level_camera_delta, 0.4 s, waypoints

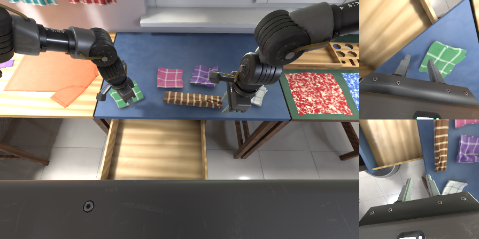R 158 514 328, -14 98 14, 0 -14 99, 35. L -220 634 429, 2 100 4, -63 -2 77, 45. Base. Head 0 62. Camera 1487, 0 88 47, 100 0 0

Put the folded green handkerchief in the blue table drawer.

R500500500 L486535541505522497499 E499500
